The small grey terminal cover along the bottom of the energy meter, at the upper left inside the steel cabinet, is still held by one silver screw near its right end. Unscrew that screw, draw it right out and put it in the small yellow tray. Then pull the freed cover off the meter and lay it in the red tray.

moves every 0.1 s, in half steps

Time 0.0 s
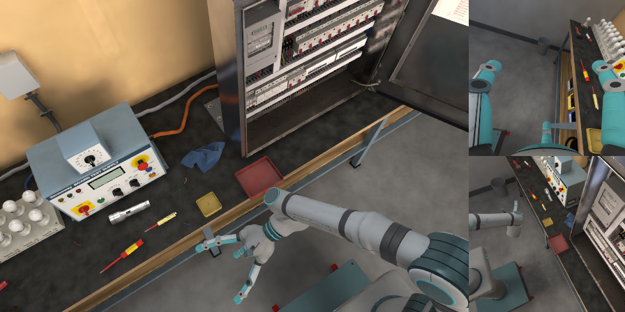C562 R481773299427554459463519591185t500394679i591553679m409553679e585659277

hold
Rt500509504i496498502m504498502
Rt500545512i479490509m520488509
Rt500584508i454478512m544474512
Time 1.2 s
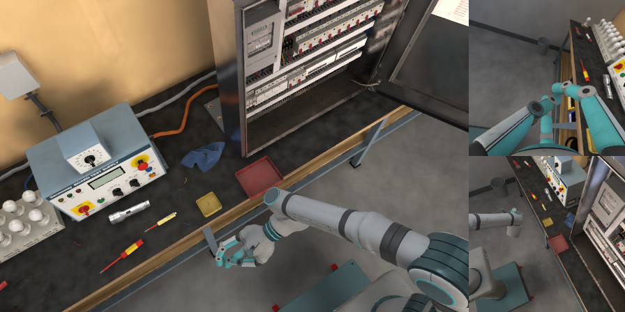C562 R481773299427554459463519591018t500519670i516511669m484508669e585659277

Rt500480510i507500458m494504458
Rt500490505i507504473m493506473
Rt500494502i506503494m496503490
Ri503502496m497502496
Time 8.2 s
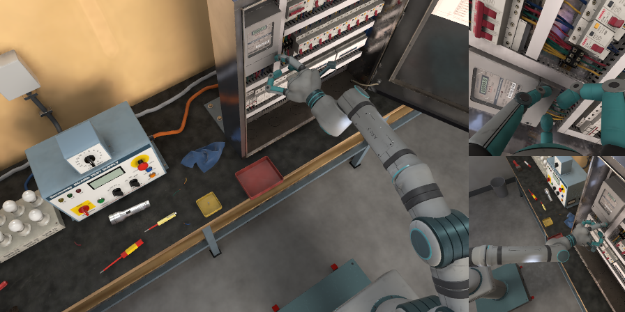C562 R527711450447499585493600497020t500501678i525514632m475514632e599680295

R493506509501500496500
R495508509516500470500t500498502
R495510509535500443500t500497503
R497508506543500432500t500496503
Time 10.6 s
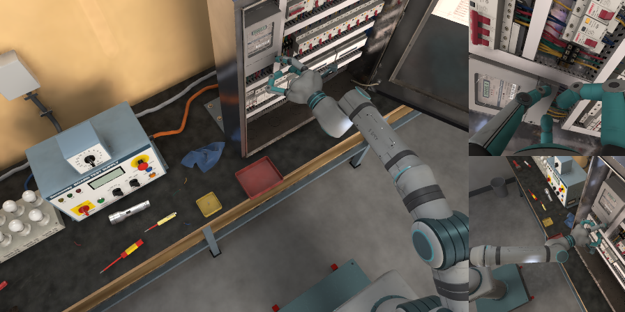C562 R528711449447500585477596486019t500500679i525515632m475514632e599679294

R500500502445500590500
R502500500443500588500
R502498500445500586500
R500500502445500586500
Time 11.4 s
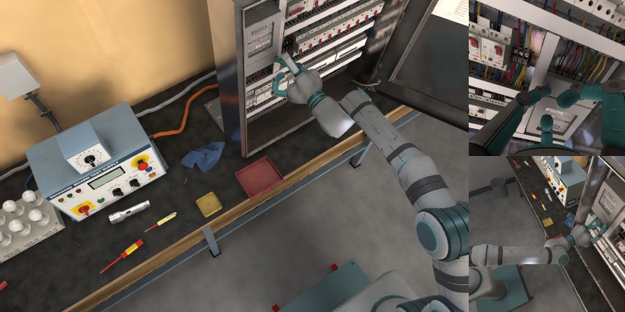C562 R528712449448500585418472450019t500500679i525515632m475514632e599672297

R499500504463500557500
R495500509485500524500
R491498509
R491496507502500498500
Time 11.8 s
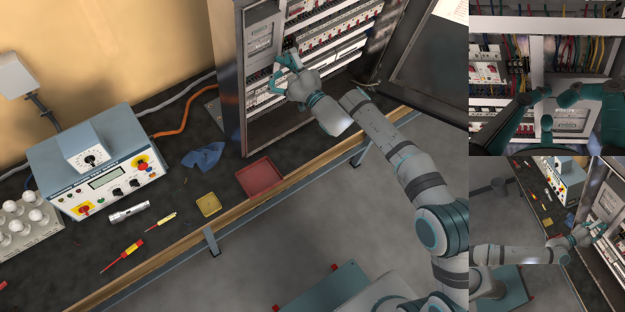C562 R527712451448500585425452454020t500502678i525515632m475514632e598672299

R489496508517498474500t500498501
R491496505538498438500
R490496503552500421500t500496502
R489498506556500416500
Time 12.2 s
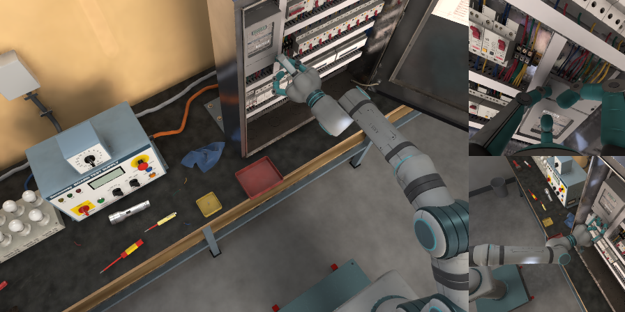C562 R527712451448500585415503448020t500501678i525515632m475514632e598673298

R489498506555498414500t500496502
R489500506553498414500t500496503e498522498
R491500505555500414500t500496503
R491502505555500414500
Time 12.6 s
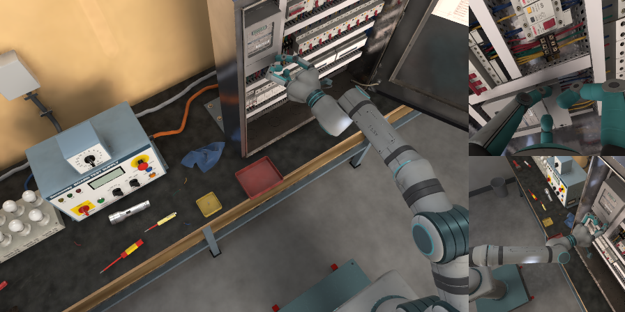C562 R527711451448500585440571463020t500502678i525515632m475514632e599677297

R491502505553498414500t500495503
R491504505553498414500
R491504507555500414500t500494503
R491506507555500414500t500494504
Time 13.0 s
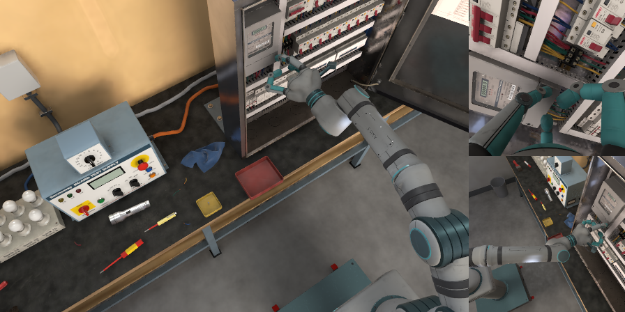C562 R527711451448499585498600499020t500502678i525515632m475514632e599680296

R493506507553500414500t500493504
R493506507553500412500
R493506509553500412500t500492504
R495506509553500414500
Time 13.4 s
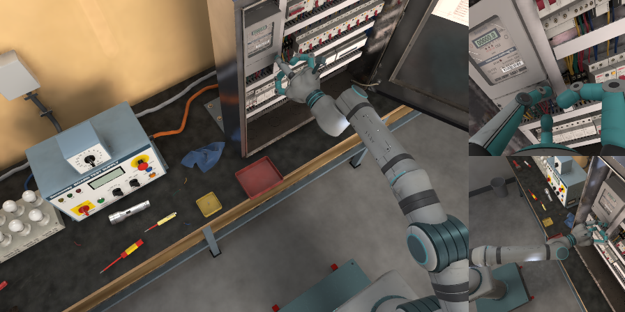C562 R527711450447500585557574535020t500501678i525515632m475514632e599685294

R495506511539500440500
R495504511517500474500t500492505
hold
hold
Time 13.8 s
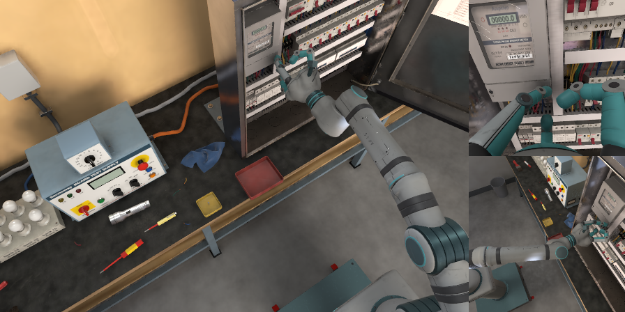C562 R527711450447499585569557544020t500501679i525515632m475514632e599688294

R500504500t500491504
R507502491495500505500
R503500492476500535500
R502500498455500570500t500501500
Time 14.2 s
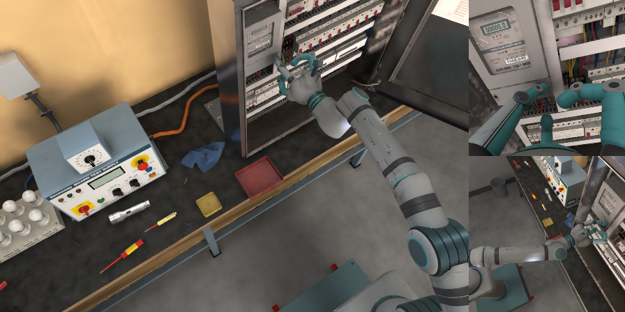C562 R527712449448500585557575535023t500493682i525515632m475514632e599686292

R500500500445500586500t500506497
R500498500445500588500t500506497
R500498500445500588500t500504498
R500500500443500590500t500502499
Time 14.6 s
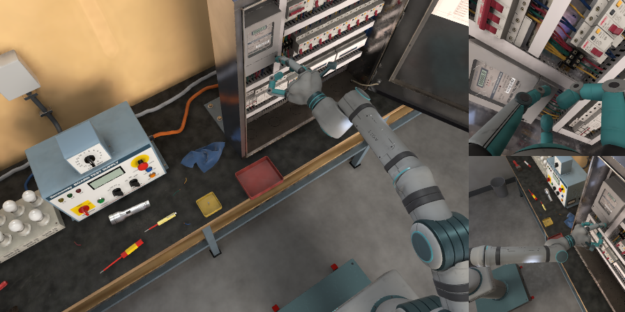C562 R528711449447500585493600496019t500499679i525515632m475514632e599680294

R500498500443500590500
R502500502443500588500
R500500502445500586500e501488506
R500500500447500586500e501492504
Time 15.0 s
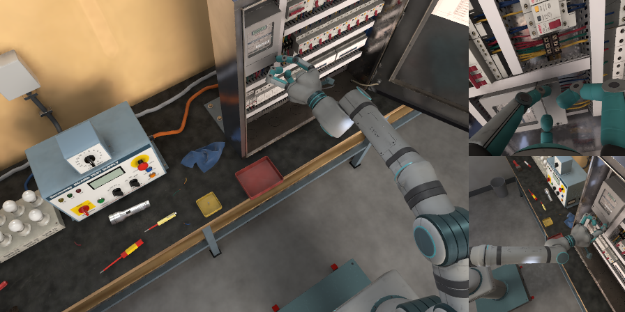C562 R528711449448500585434563459019t500500679i525515632m475514632e599676295

R500502500447500586500
R500500500446500584500
R500500500446500584500
R500500500447500586500
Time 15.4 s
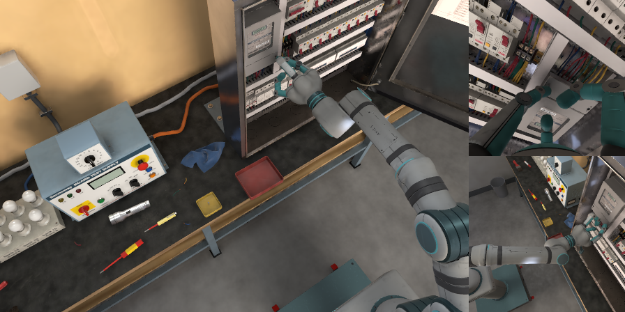C562 R528712449448500585415491448019t500500679i525515632m475514632e599673297

R500500502447500586500
R500500502446500584500
R498502502462498562500
R495500507483500526500
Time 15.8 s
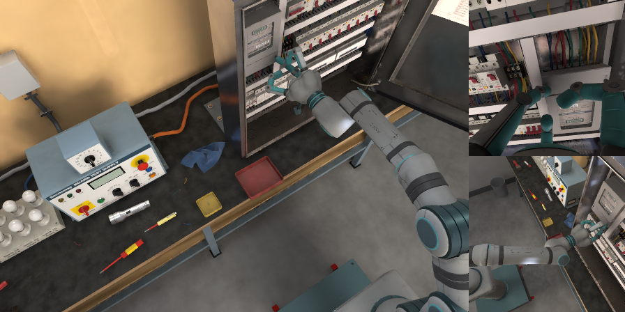C562 R527712450447500585436435460019t500500679i525515632m475514632e599671298

R493500509
R491494509
R489492508515498478500
R489492506539498442500t500497502
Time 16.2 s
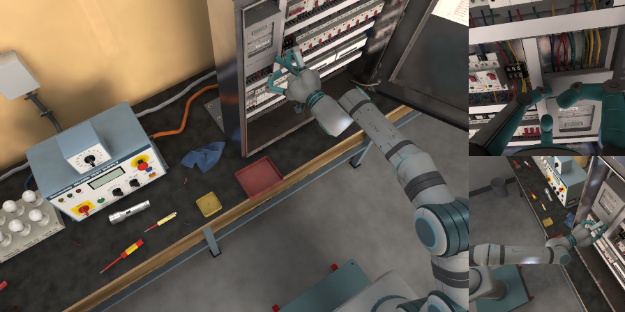C562 R527712451448500585428446456020t500502677i525515632m475514632e598671299

R491494505552498421500
R491494505555500414500t500496502
R489496506557500412500t500496502
R489496506557498412500t500496503e498524498
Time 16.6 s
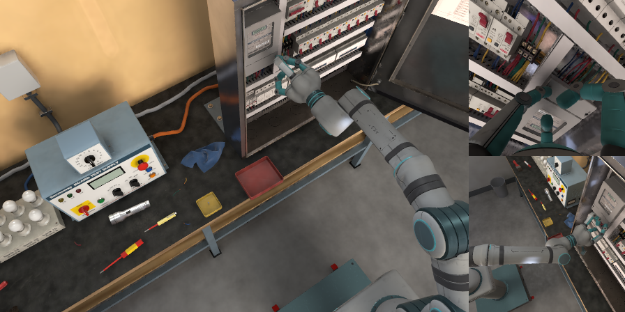C562 R527712451448500585416519449020t500501678i525515632m475514632e598673298

R489498506555498412500t500496503
R489498506555500412500
R489500506557500412500
R489502506557498410500t500495503
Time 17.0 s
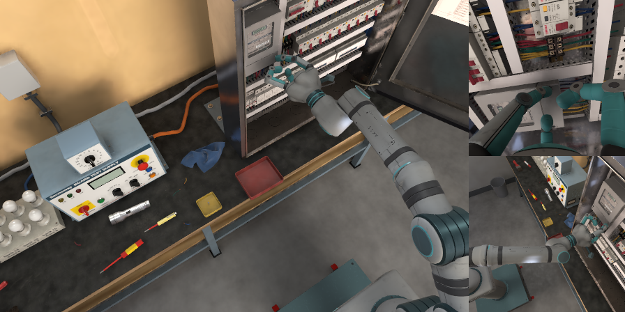C562 R527711451448500585452583471020t500501678i525515632m475514632e599678296

R489502506559498410500
R489504508559498410500
R489504508558500408500t500494503
R491506507556500408500t500493504
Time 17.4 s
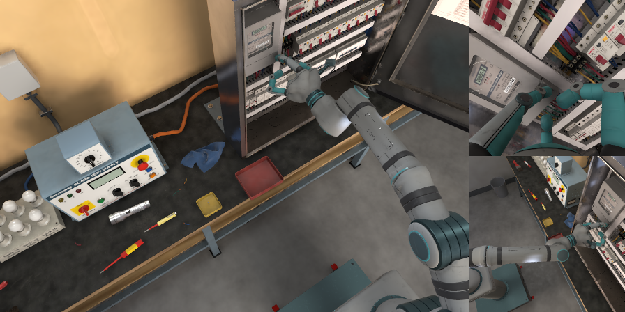C562 R527711451448499585518598512020t500502678i525515632m475514632e599682295

R491506507556500408500
R493506509558500408500t500492504
R493506509550500419500
R495506509528500452500t500492505
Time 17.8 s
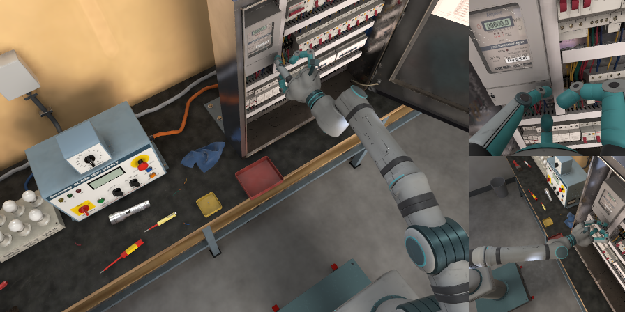C562 R527711450448499585568560542020t500501678i525515632m475514632e599687294

Rt500492505
hold
Rt500491505
R495506507
R502504498
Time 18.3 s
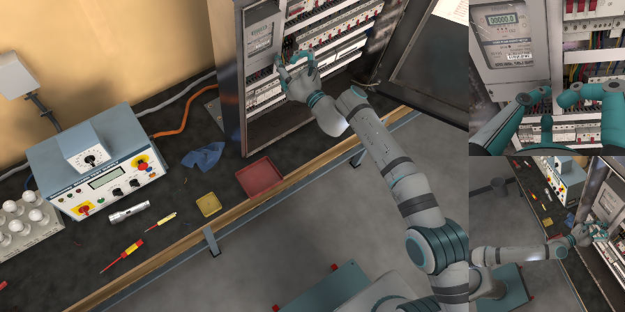C562 R527711450448500585570557543019t500500679i525515632m475514632e599688293

R505504491493500509500t500491504
R501500492472500544500
R502498498453500575500t500501499
R500500500445500586500t500506497
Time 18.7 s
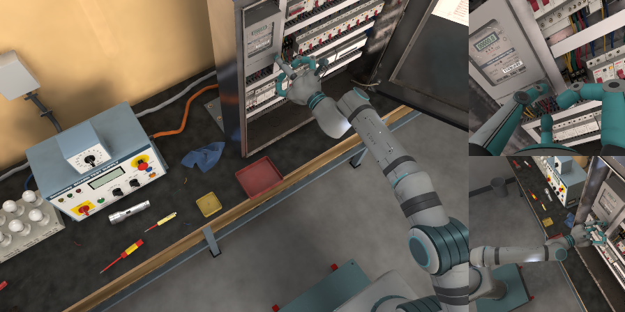C562 R528712449448500585540588524023t500494682i525515632m475514632e599684293

R500500500443500588500t500507497
R500498500443500590500
R500500500443500590500t500502499e501486506
R500498500445500588500
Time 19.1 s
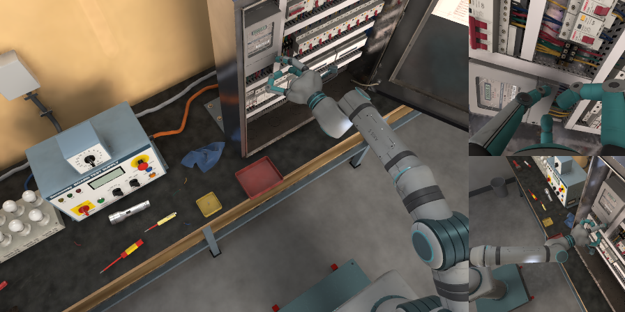C562 R528711449447500585472595483019t500500679i525515632m475514632e599679294

R500498502445500588500
R500500502445500586500
R500502500447500586500
R502500500447500586500
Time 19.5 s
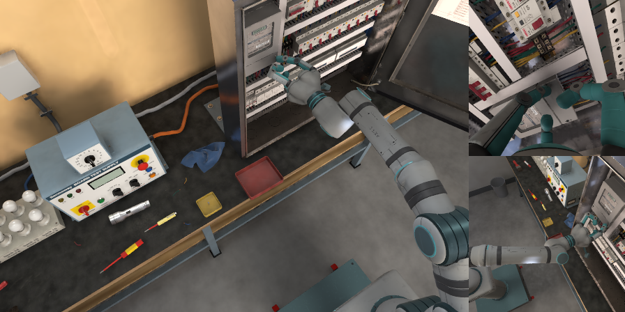C562 R528712449448500585423543453019t500500679i525515632m475514632e599676296

R502502500446500584500
R500498500446500584500
R500500500446500584500
R500500502447500586500
